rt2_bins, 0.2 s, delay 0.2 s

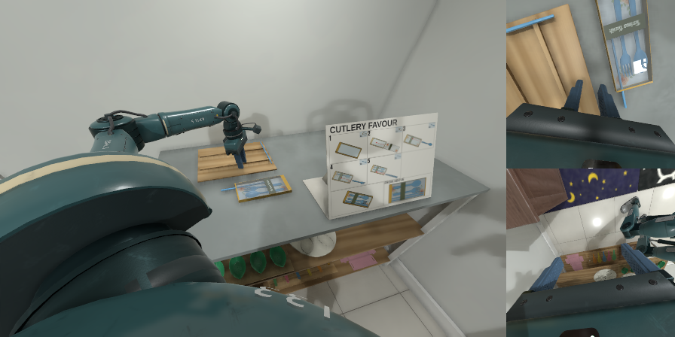R 286 -481 166, 8 15 -98, -87 49 1, 107. L 435 469 68, 10 -16 -98, -87 -50 -1, 30. Base. Head 45 40. Camera 90 60 485, 54 54 -64, 71 -71 0

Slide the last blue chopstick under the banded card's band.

0 128 128 128 128 128 128 6 145 134 128 143 134 104 187 128 128 128 128 128
